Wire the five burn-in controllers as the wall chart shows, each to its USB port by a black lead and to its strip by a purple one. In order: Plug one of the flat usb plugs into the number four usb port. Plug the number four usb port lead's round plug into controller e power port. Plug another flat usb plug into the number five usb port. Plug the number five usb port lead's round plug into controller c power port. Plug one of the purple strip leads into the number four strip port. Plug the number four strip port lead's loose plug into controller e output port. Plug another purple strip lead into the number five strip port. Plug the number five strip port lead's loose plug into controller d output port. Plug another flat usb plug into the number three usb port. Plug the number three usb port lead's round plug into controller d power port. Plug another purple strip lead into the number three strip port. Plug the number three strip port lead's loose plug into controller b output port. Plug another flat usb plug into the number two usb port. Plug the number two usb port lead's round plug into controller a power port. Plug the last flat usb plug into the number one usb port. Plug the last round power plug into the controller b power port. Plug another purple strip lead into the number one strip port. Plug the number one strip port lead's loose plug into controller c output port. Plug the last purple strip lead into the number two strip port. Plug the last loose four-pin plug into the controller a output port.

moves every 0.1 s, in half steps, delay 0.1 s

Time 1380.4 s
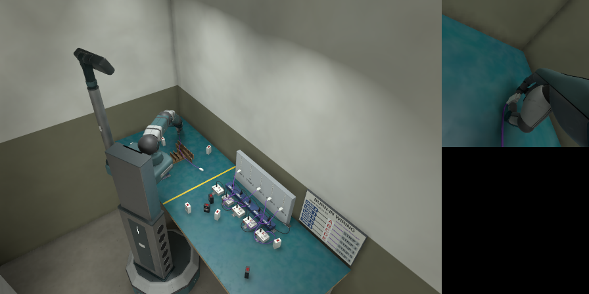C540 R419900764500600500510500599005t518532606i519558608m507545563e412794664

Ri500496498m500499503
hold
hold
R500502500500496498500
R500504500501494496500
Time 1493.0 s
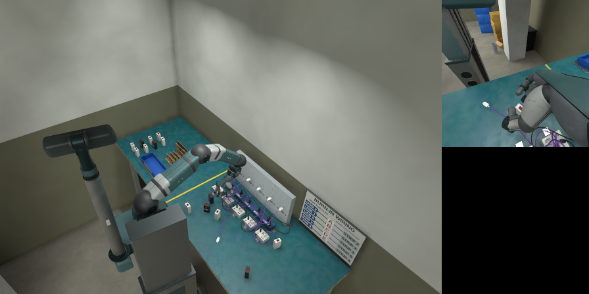C540 R510855544509577437403520511019t517524606i517570608m506544574e481756531

R493564422483516519500
R490566423484514522500
R487568429484514522500
R488568439487512518500
R489570454490510513500
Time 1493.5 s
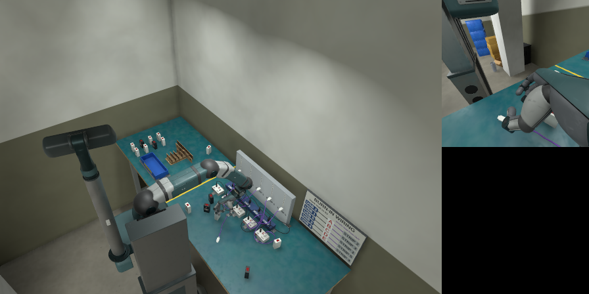C540 R507872524486567427403504522019t517524606i517570608m506544574e490775524

R491572468494506509500
R492576485497502506500
R497576495
R498568500
R498556500
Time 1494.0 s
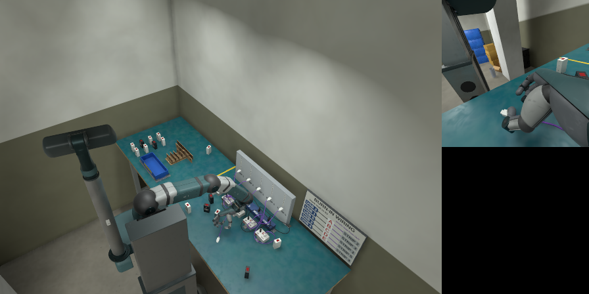C540 R505891519480564426403499525019t517524606i517570608m506544574e490797521

R500540502500500498500
R500524502
R500512502
hold
R500500500
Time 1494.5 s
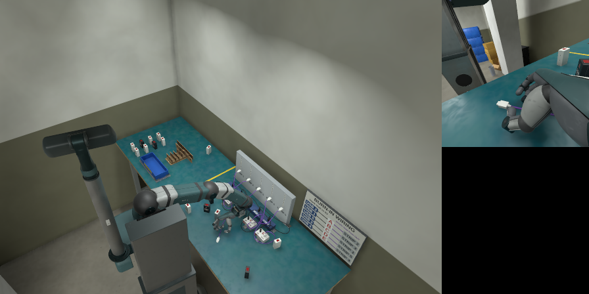C540 R505897519481564426403500525019t517524606i517570608m506544574e488805520

hold
hold
R497502493
R492506489500502500500
R485512479500504500500
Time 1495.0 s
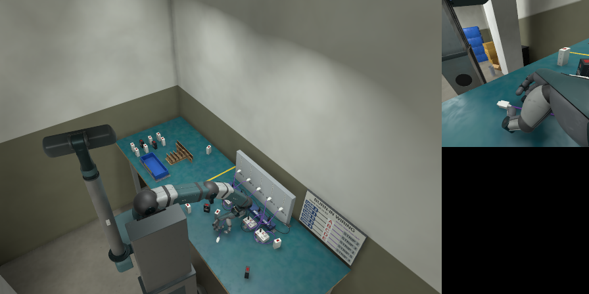C540 R504898518480564426403500526019t517524606i517570608m506544574e489804520

R480518472500504500500
R480520472500504500500
R484522477500504500500
R488522484
R493522491
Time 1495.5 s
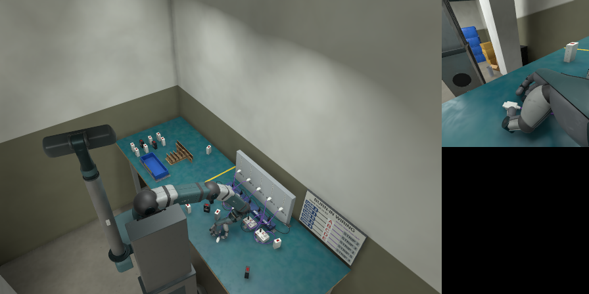C540 R500903512478564427404500529019t517524606i517570608m506544574e490803517

R498518498
R500512500
hold
hold
Rt501505500i501495500
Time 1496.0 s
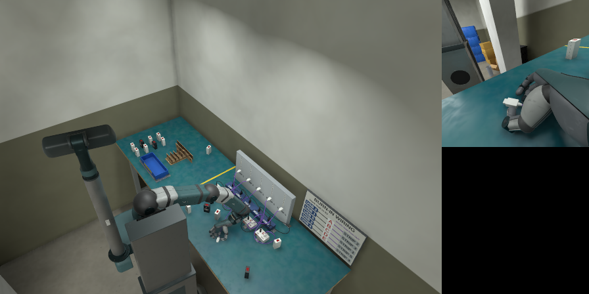C540 R500905512478564427404500529019t517524606i517571608m506544575e490806517

hold
Ri500495500
Rt500502500i500495500
Ri500495500
Rt500502500i501495500
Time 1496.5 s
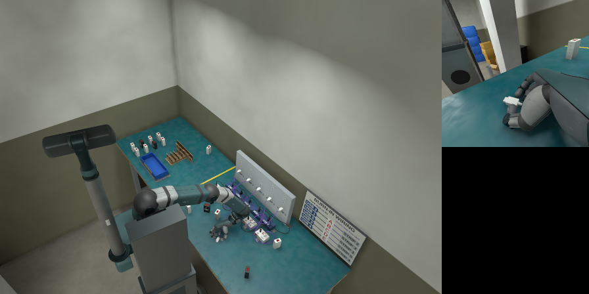C540 R500905512478565427404499529010t518529606i518563608m506544575e490806517

Rt500503500i501495500
R498504502t500504500i501495500
Rt500502500i500495500
Rt500501499i500498499
Rt500504498i500495497m500500497
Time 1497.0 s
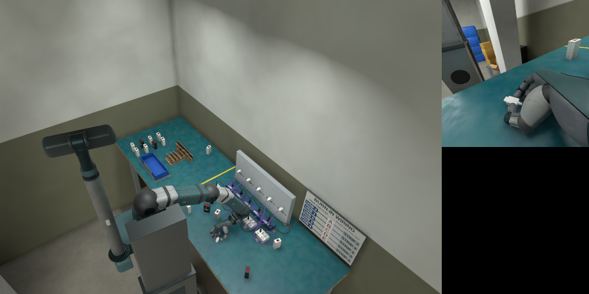C540 R500905512478565427404499529006t518531607i518559609m506544575e490806517

Rt500507497i501493496
Rm500500497
Rm500500497
Rm500500497
Rm500500497
hold
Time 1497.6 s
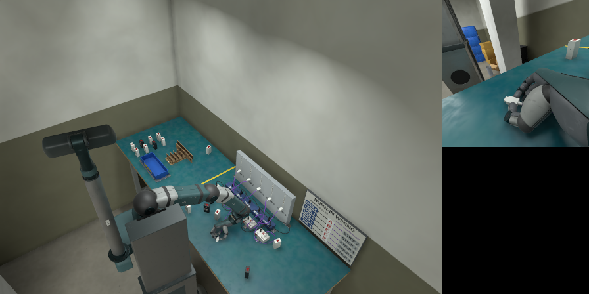C540 R500905512478565427404500529005t518532607i518559608m506545570e490806517

Rt500506497m500500497
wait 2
Rm500500497
R500500502
R500498502
R498496500m500500497
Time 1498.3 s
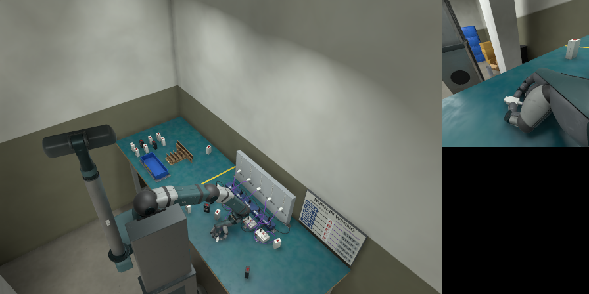C540 R500905512478564427404500529005t518533606i518559609m506545566e490806517

R498498500t500504498i501494497
Rt500502499i501496498m500500499
Rm500499501
R502498500t500503498i501494497m500499503
R500492500t501507496i502490495
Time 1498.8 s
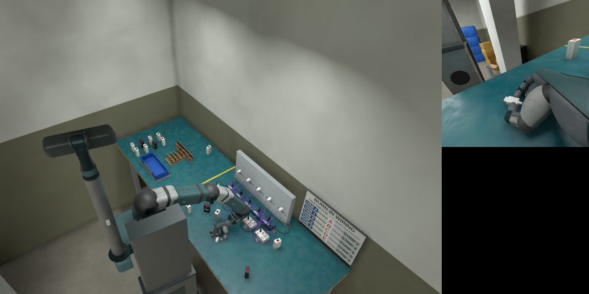C540 R500905512478564427404500529004t518533607i518559609m506544565e490805517

R500484500t501512494i503486492m500500501
R500478500t501513493i503485491m500500499
R500476500m500501498
R500478500m500501498
R500482498m500501498
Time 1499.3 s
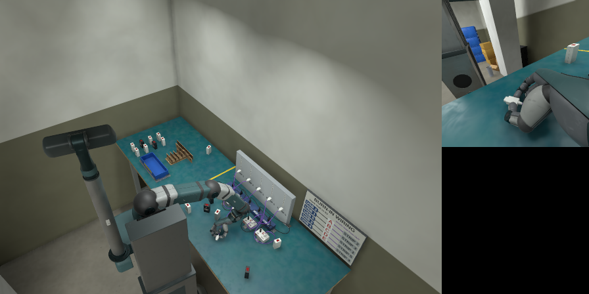C540 R500900512478564427404500529005t518533607i518559609m506545564e491799518

R500490498
R500496500
hold
hold
hold
R502492502503500496500
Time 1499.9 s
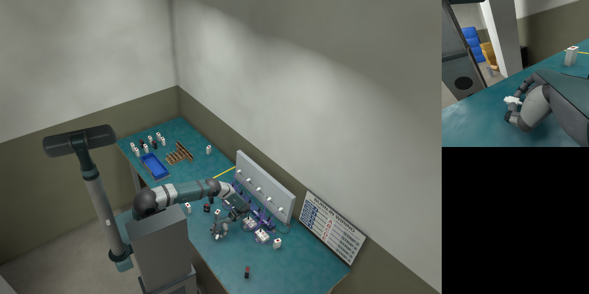C540 R500899512478564427404500529005t518533607i518559609m506545563e492797518

R505480507503498492500
R506462515508498487500
R509448520511496482500
R512434526514494476500t501515492i503484490
R513426531517494472500t502518490i504482488
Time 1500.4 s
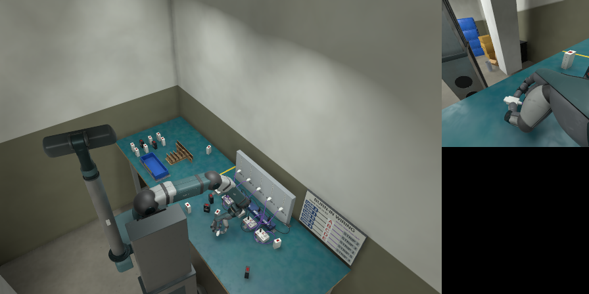C540 R502890516488571431404509527005t518533607i518559609m506545563e492777521

R513426531517496470500t502520488i504479486
R512434528515498470500t501517491i503482489m500500499
R510448524513502470500t501514493i503485491
R511460520511508471500
R509470518509512471500
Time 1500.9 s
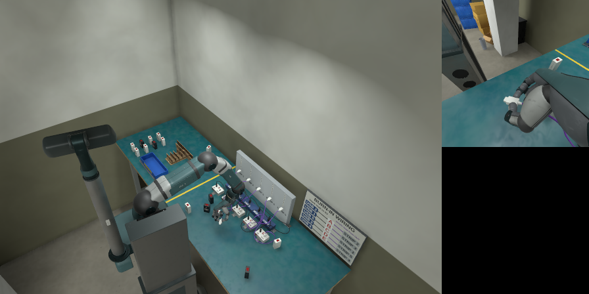C540 R505874524510580441409532528005t518533607i518559609m506545562e485750522

R510476516511514469500
R508478515511514469500
R508478515513514472500t501515492i503484490
R508478515513516472500t501514493i503485491
R508480515515516472500
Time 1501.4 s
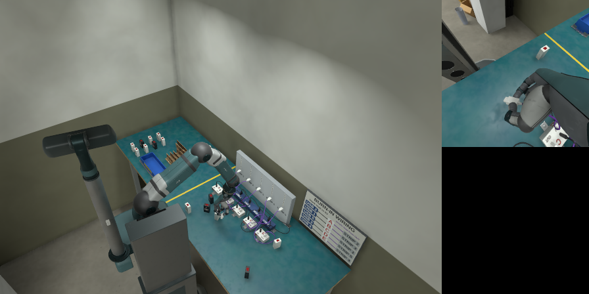C540 R508868529525581446425551543005t518533607i519559609m506545562e479736520

R508480515515516472500
R508478515517516472500
R508478515516518474500
R505480517518518475500
R505480517518516475500
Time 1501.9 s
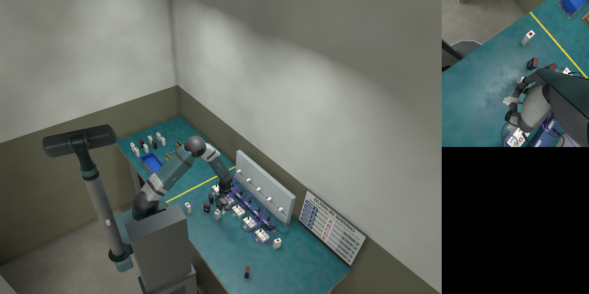C540 R511862533537580452448560561004t517533607i520559609m506545562e472726517

R504478515520516477500
R502478512520516477500
R502478511522518477500
R500476510522518477500
R500476510524516480500
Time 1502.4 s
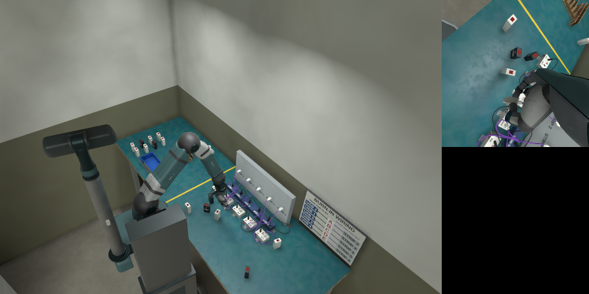C540 R512857537547579460472556578004t517533607i520559609m506545562e466719513

R499476508524516480500t503514493
R499478508524516480500
R501478508525516482500
R501478508525516482500
R501476508527514482500
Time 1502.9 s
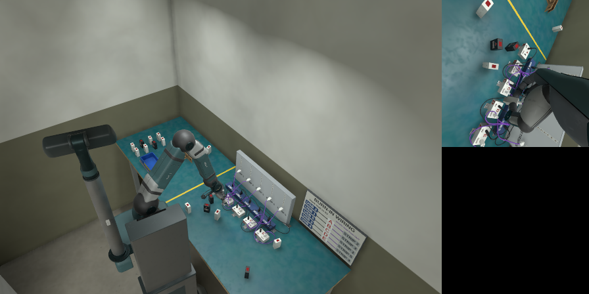C540 R512851540556577470494541591004t518533607i520559609m506545562e462714510

R499478508527514482500
R499478508527512482500
R501478508527512482500t503515492i502484490
R501480506527510486500t502514493i501486491
R499484504522510487500t502515492i502484490
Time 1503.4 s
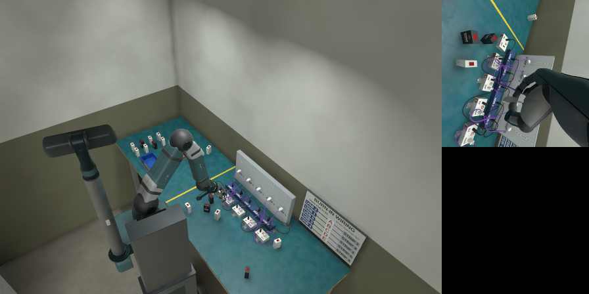C540 R513844542565574481510517598005t519532607i518559609m506545562e461713510

R499490504516506490500i503485490
R502494502509504493500t502514493i501486491
R500496502505502497500
hold
hold
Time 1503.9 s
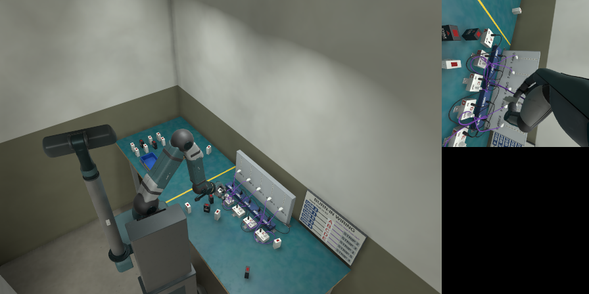C540 R513842543568572486515505599005t519532607i518558609m506545562e461714511

hold
B502500500
B508500500
B517500500
B526500500
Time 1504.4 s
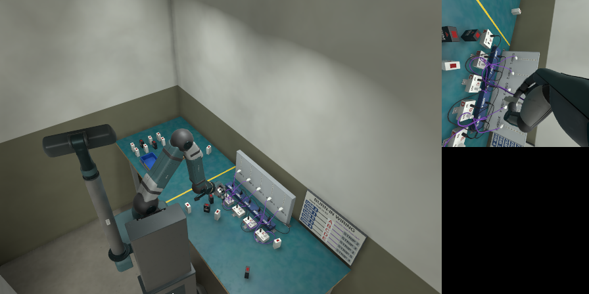C540 R511842546568572486514505599005t519532607i518558609m506545562e460714513

B535500499
B543500499
R500500500 B551500499
B557500499
B562500499
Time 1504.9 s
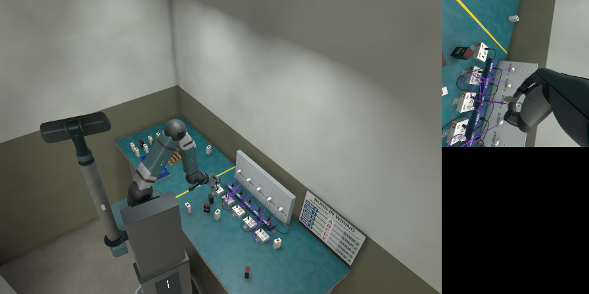C540 R500842566568572486515505599005t519532607i518558609m506545562e448714534

B566500499
B570500499
B572500499
B573500499
B572500499
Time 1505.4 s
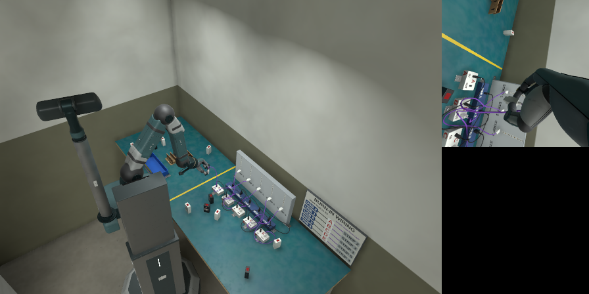C540 R483842598568572486515505599005t519532607i518558609m506545562e431714566

B571500499
Rt501514492 B568500499
B564500499
B558500499
B552500499
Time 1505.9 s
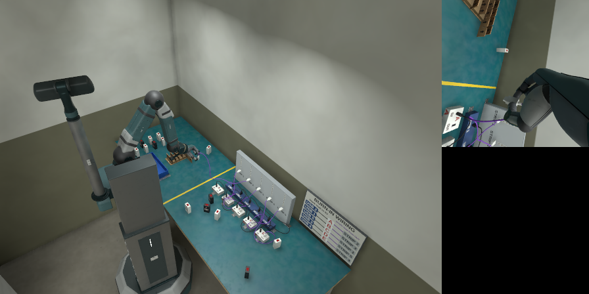C540 R468842626568572486515505599005t519532607i518558609m506545562e418714591

B545500499
B537500500
B529500500
B521500500
B511500500
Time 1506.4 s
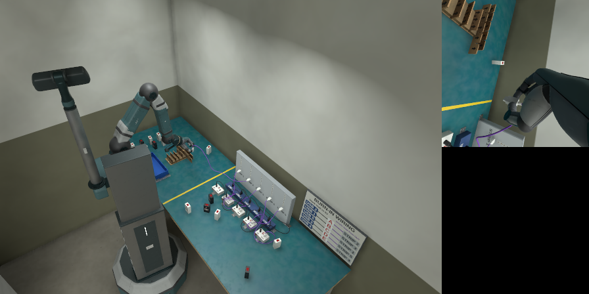C540 R458842645568572485516505599005t519532607i518558609m506545562e407714613

B504500498
B502500491
B505500481
B509500470
R500500502 B513499460
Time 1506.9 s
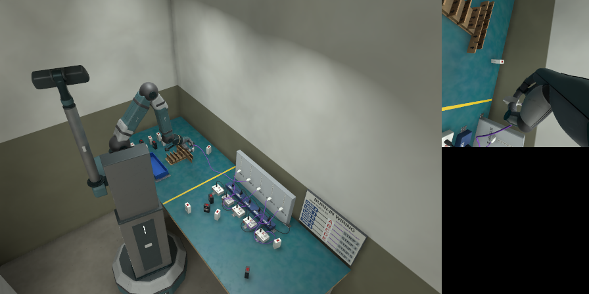C540 R460842643568572483519505598005t519532607i518558609m506545562e407714613

B515499450
B517499443
B519499436
R500500500 B522498429
B524498423
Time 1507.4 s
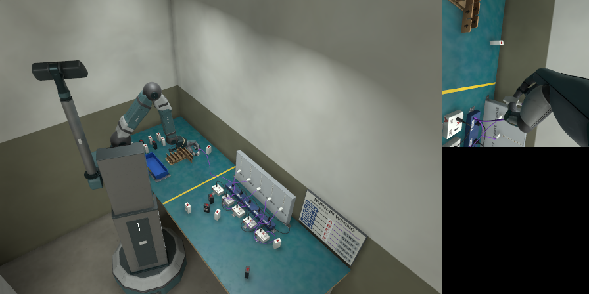C540 R471842630562572468541505591005t519532607i518558609m506545562e413714613

B525498421
B525498419
R500500498t500514492 B525498417
B525498417
B525498419
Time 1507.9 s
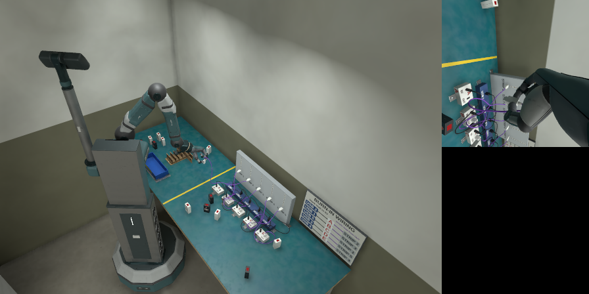C540 R481842610550572451566505575005t519532607i518558609m506545562e420714611

B524498422
B523498427
B521498433
R500500500 B519498439
B516499447
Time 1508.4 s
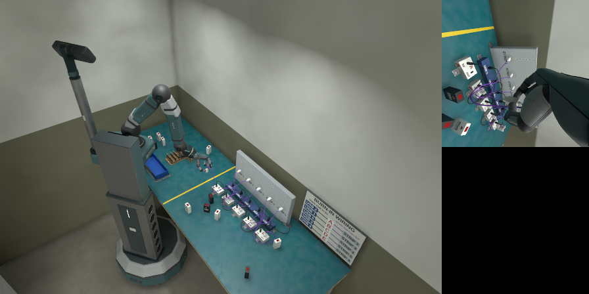C540 R484842590535572440583505555005t519532607i518558609m506545562e425714607

B514499455
R500500500 B511499464
B508499474
B505499485
R500500500
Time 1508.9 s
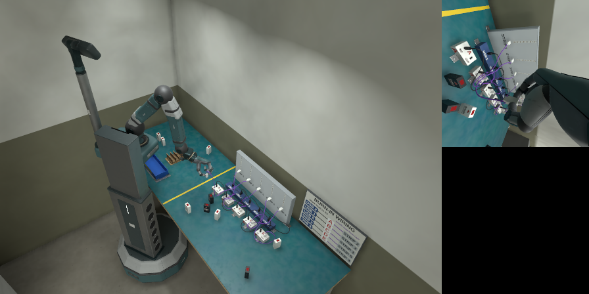C540 R484842582528572436589505545005t519532607i518558609m506545562e428714605

hold
hold
B500500500
hold
R502500502
R509504508500498500500
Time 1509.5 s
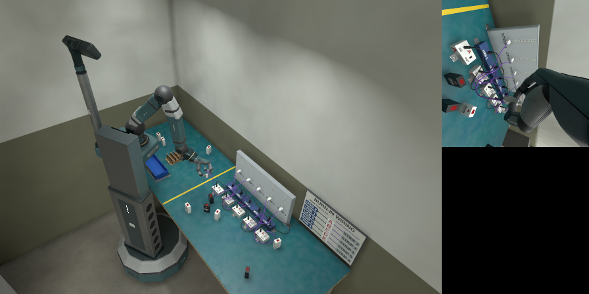C540 R484842582528572436589505545005t519532607i518558609m506545562e428714605

R519512517498494498500
R533522532497488495500
R547528546497484495500
R559536562497480495500
R561542571497480493500t500517490i504483489
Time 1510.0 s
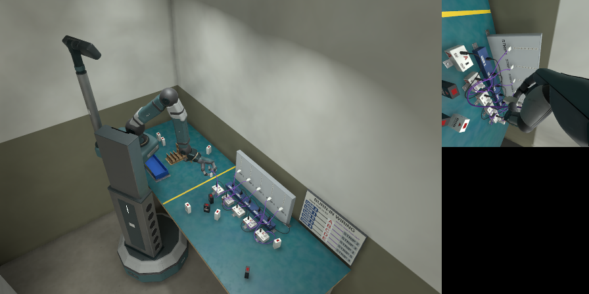C540 R494848591537569438584504554005t519532607i518559609m506545562e437721609

R554552568497480493500t500519488i504481486
R543564558497484493500t501522486i505479484
R529578543499488496500t502524484i506476482
R516590527t503526481i506474479
R506594515t503528480i507474478
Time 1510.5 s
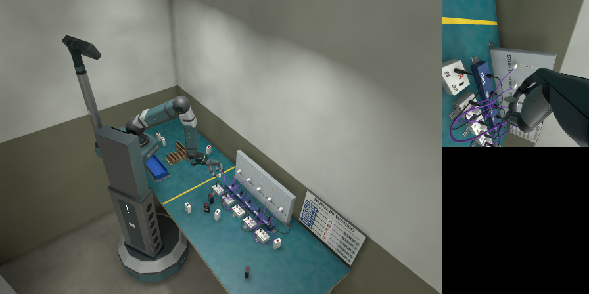C540 R504864603547566441577502564005t518533607i518559609m506545562e448735614

R501590506
R499578504
R500566502502500498500
R500552502502502498500
R498540502t502524483i506476481
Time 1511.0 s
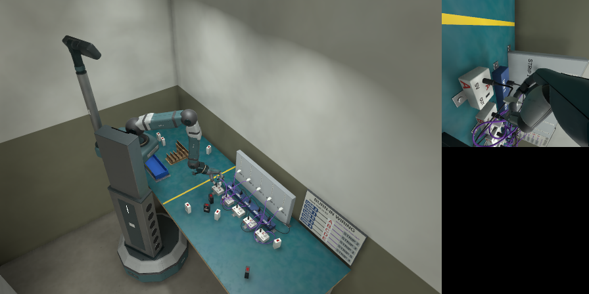C540 R505886604547566442577501564004t518533607i518559609m506545562e459759614

R498526502502500500500t502522486i505478484m500501498
R500516502t501518490i504481488
Rt501515491i503484490m500500499
Rm500499501
hold
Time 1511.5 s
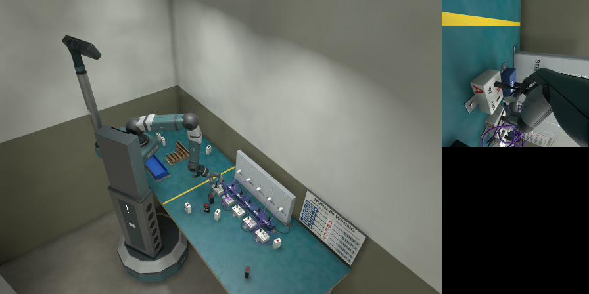C540 R505890604547567442577500563004t518533607i520559610m506546561e459763614

hold
R500504498500502498500
R500510498503502494500
R500514498504502490500
R501514496502502490500
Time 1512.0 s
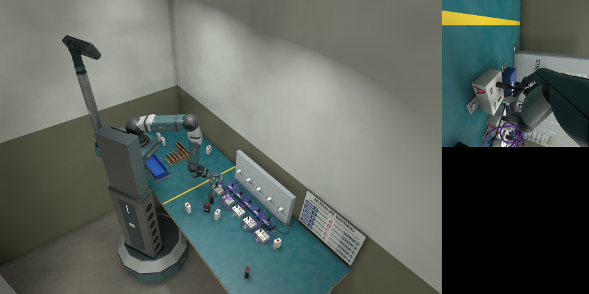C540 R505891604548566443578497562004t517533606i520559610m506545562e460766614

R501512496501502494500
R500510498
R500508500
R498508500
R498510500t502517491i502481488m500500501
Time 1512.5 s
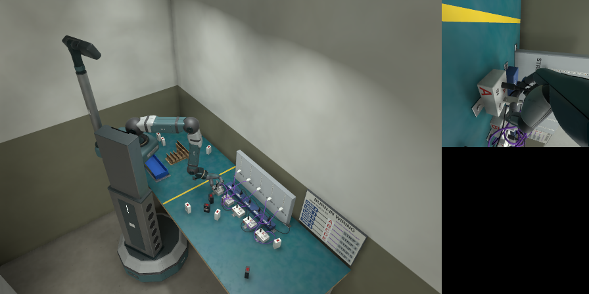C540 R505894603550565443579494562004t517533606i520559610m506545562e460770613

R498512500t503520489i503479486
R498512498t504522487i504477483
R498512498t505524484i505475480
R498512498t506527482i507473478
Rt506528481i507472477
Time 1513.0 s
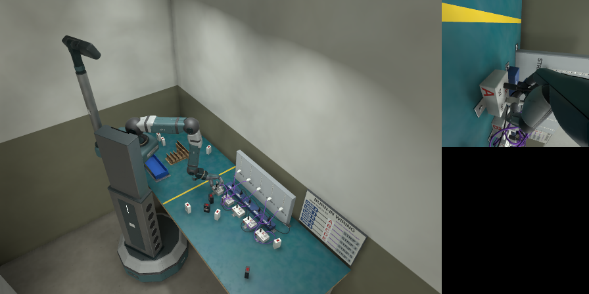C540 R505894603550565443579494562004t515534606i518559610m506545562e461771613

hold
hold
R496512497
R496514497
R496516497
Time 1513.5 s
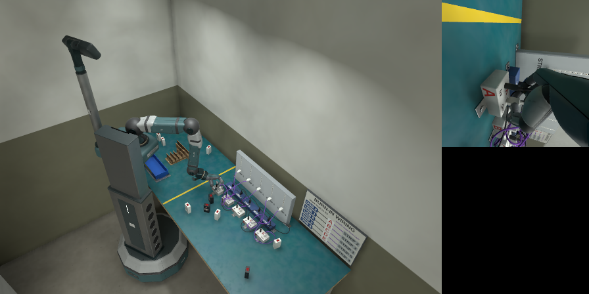C540 R505895603550565442579494561004t515534606i518560610m506545562e461771613

R496520497
R496520497
R494518497
R494520497500500502500
R496518497
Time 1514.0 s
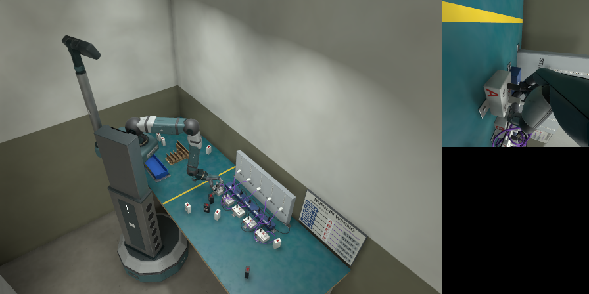C540 R505896603550564442579493561003t513535606i518560610m506545562e461773613

R498512498
R498506498
R498502498
R498500498
hold
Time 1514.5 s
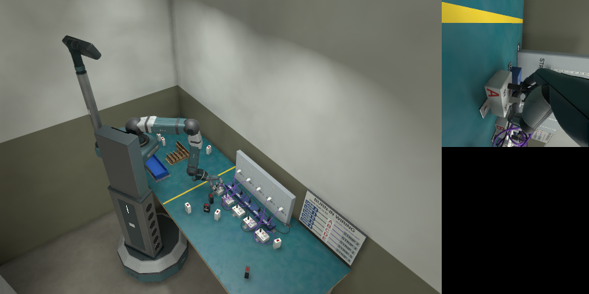C540 R504896603550565443579494561003t514535606i518560610m506545562e461772613

hold
Rt507524484i506473478m500500501
Rt505512493i503486489m500499505
Rt504497500i500503496m500498510
Rt502491500i498510497m500500508
Rt502489501i498511498m500500506
Rt501490502i498510500m500500504
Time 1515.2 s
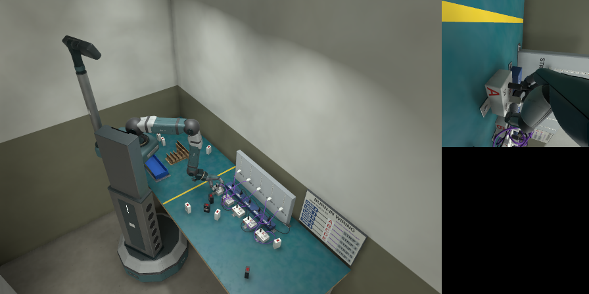C540 R504896603550565442579494561014t517527606i517568607m506544572e461772613

Rt500496501i498506500
Rt500499500m500500503
hold
hold
R498496502i500499501
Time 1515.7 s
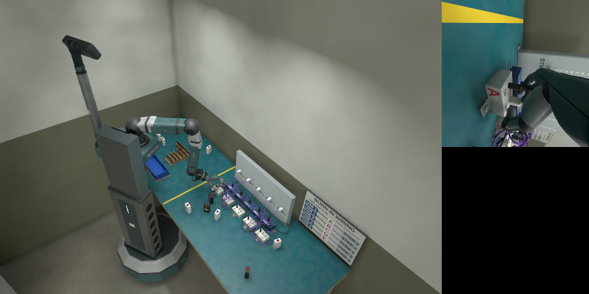C540 R504896603550565442579494561020t517523607i516574607m506544575e461772613

R493490507500498500500
R488484514i500498501m500500499
R485480518500496500500i500497500
R485480518500496500500
R485482516500496500500m500500499
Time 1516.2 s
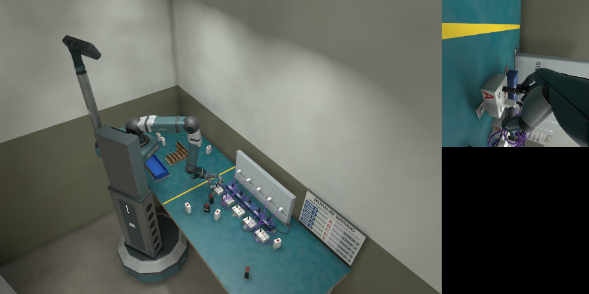C540 R501892606551565444577494563019t517523606i517571608m506544575e460768615

R490482513
R495478505
R498468502
R500450500
R500432500
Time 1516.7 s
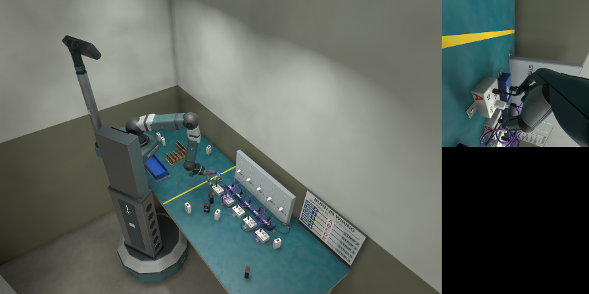C540 R500884608552565444577494564019t517523606i517570608m506544574e459760616

R500414500
R500404500
R500402498
R498402498
R496400499
